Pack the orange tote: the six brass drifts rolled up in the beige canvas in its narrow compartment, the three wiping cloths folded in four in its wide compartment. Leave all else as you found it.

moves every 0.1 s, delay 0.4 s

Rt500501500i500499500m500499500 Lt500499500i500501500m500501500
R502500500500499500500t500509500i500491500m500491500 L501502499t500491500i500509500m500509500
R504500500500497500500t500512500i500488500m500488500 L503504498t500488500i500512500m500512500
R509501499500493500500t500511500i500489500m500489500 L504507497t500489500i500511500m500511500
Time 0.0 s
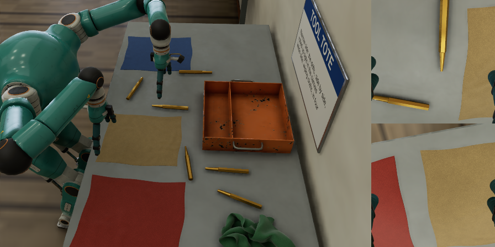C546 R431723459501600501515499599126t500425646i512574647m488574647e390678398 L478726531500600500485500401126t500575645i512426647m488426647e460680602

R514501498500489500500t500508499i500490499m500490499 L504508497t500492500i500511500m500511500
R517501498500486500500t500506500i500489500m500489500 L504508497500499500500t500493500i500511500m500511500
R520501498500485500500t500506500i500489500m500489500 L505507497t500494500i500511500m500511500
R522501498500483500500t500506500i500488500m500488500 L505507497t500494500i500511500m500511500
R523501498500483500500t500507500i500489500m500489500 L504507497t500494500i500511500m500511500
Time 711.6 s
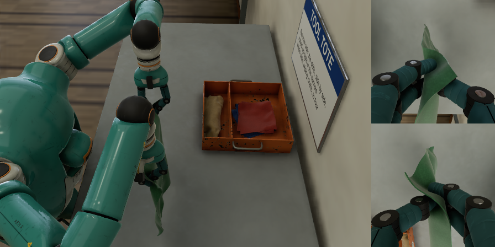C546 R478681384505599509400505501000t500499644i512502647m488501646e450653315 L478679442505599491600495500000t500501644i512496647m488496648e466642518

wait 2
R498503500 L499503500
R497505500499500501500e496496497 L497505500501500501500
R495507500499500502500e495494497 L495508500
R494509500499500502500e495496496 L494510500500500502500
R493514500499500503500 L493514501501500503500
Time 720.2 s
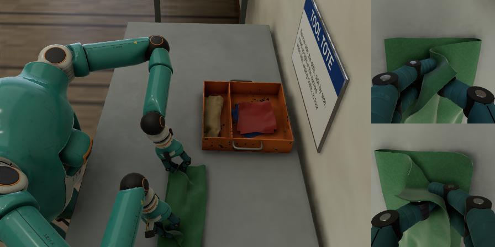C546 R488748384537593498407537504000t500499644i512502647m488501646e451684313 L497748441537593498593463496000t500501644i512496647m488496648e474677515

Rt500497500i500504500m500503500 Lt500503500i500497500m500497500
hold
R500499500t500502500m500499500 L500499500t500498500
R500498500 L500498500i500501500
L499497500
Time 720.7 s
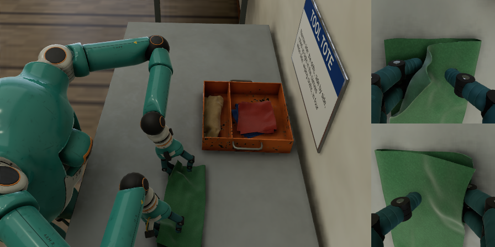C546 R488748384537593498407537504025t500478645i512519646m488520646e451684313 L497748441537593498593463496026t500522646i512479647m488480647e474677515

R499498500500500502500 L498497500500500502500
R496498500500500503500 L497498500500500503500
R495498500500500504500 L496498500500500504500
R492498500500500505500 L493499500500500505500
R491498500501500506500e501493499 L490498500500500506500e501495500
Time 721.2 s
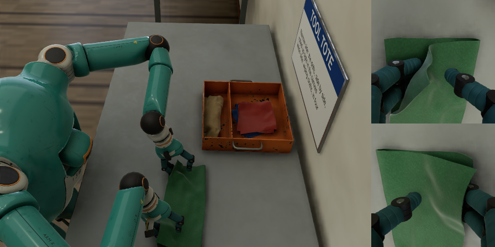C546 R488747384537593498407537504026t500478645i512521646m488521646e451684313 L497747441537593498593463496027t500522645i512479646m488478647e474677515

R488499500501500507500 L488499500501500507500
R487499499500500507500 L487499500501500507500
R486497499500500507500 L486497500500500507500
R486497500500500508500 L485497501500500507500
R486494500500500508500 L486495500501500507500
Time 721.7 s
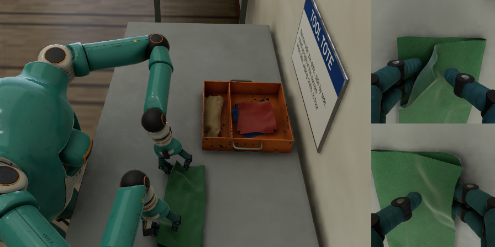C546 R485746385530596499405530504026t500478645i512521646m488521646e452681313 L493746441530596498595470496026t500522645i512479646m488478647e474675515

R488491500500500507500 L488492500501500508500
R490488500500500507500 L491487500500500508500
R493485500500500507500 L493484501500500507500
R496487500500501505500 L496487500500500505500
hold
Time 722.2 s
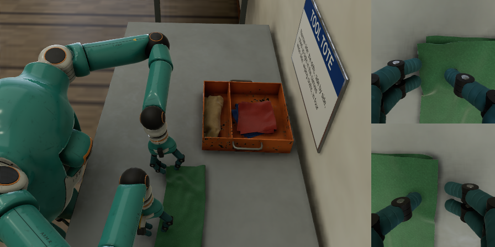C546 R477745384516599499401516504026t500478645i512521646m488521646e451679312 L486745442517599499598483496026t500522645i512479646m488478647e474674515

hold
hold
hold
R500498501501503501500t500497500i500503500m500503500 L502496499500504500500t500506500i500494500m500494500
R501496503501508501500 L505492498501509501500t500509500i500491500m500492500
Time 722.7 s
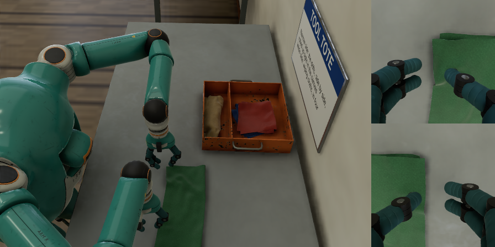C546 R473739384507600499400507505026t500478645i512521646m488521646e452676312 L482739441507600499600493496026t500522645i512479646m488478647e474672516

R501493504500513501500 L508488497501513502500
R501491504500517502500 L509486496501516503500m500496500
R501490505501519502500 L510484495500518503500
R501490505501519502500 L510485495500518503500
R501490505500518502500 L511488493501518502500
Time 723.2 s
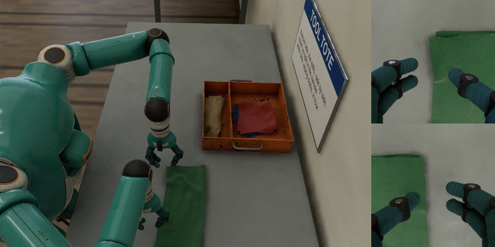C546 R473738385506600500401506510030t500476645i512523646m488523646e452676313 L483737441506600500599494489035t500527646i512474646m488474647e474671515

R501491505500518502500 L512491491501519501500
R501492506501518501500 L513494489500519500500e503495486
R501493508501518500500 L514497487500518500500
R502496510501518499500 L515498486500518500500
R502499512501519498500 L515500486500519500500
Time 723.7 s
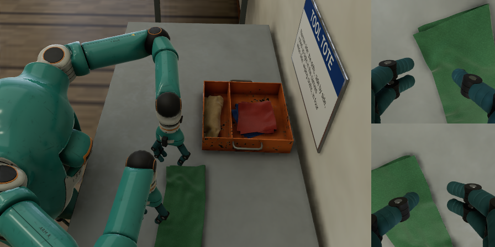C546 R474733387502600499409502542032t500475645i512524646m488524646e455674315 L488730438500600500591499459044t500531646i512470646m488471647e475668512

R502499513502519497500 L515498485500519499500
R501499513502518497500 L514498486500518499500
R502499513501518496500 L514498486500518500500
R502499513501518496500 L515498486500518500500
R502499513501518497500 L515498486500519499500
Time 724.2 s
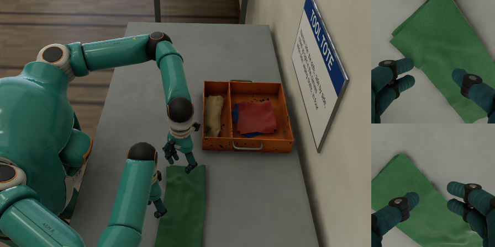C546 R475730393503600501432502573032t500475645i512524646m488524646e457674319 L497728431500600500569500427044t500531646i512470646m488471647e477667504

R502499513501518497500 L514498486499519499500
R502499514502518497500e508498512 L513500485499518500500
R502500514502518497500 L511504485500518500500
R503504515502519497500 L508508484500519499500
R505508517502518497500 L505511483500518499500
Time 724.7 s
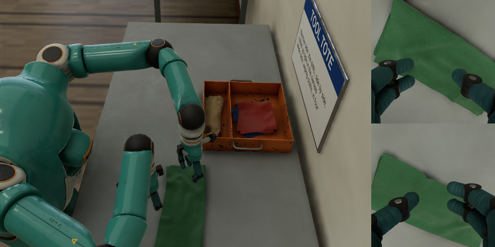C546 R476729399509600501457503590032t500475645i512524646m488524646e461675325 L504727424500600501543501410044t500531646i512470646m488471647e479668494

R506510517502517497500 L503512484500517500500
R506511516502515497500 L503512485500515500500
R505510512502512498500 L502509489499512499500
R503507509502508499500 L501506492499508499500
R502503505 L501503496500504500500
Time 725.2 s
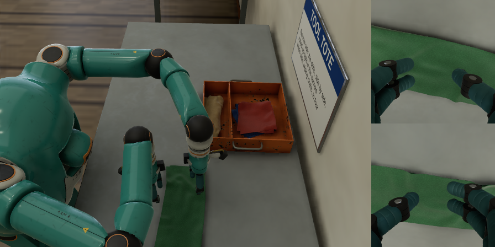C546 R478731408515599500493501600032t500475645i512524646m488524646e466676333 L509730415500600500507500400044t500531646i512470646m488471647e479670484

hold
hold
hold
L500503500
L500507500
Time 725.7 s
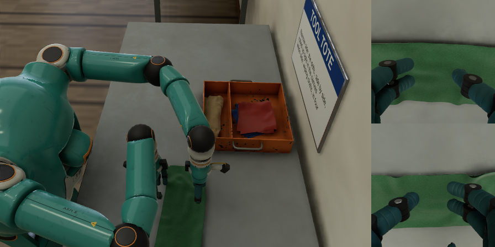C546 R480735413517599500508499600032t500475645i512524646m488524646e469679339 L510734410500600500491500400044t500531646i512470646m488471647e479672478

L499512500
L499515500500499500500
L499519500
L500522501
L500521500
L500518500
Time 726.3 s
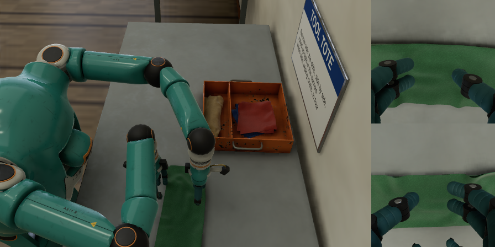C546 R480735413517599500508498600032t500475645i512524646m488524646e469679339 L510737410500600500491500400044t500531646i512470646m488471647e479674478

L500514500
L500512500
L500510500500499500500
L500507500
L500503500
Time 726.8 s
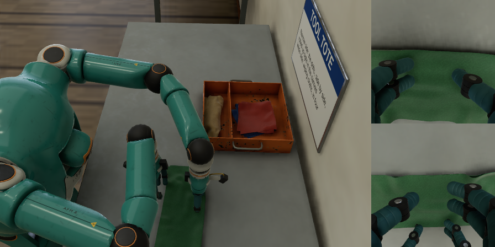C546 R480735413517599500508498600032t500475645i512524646m488524646e469679338 L510747410500600500492500400044t500531646i512470646m488471647e478680477

R500501500
hold
Lm500499500
Lt500496500i500504500m500504500
Lt500495500m500505500
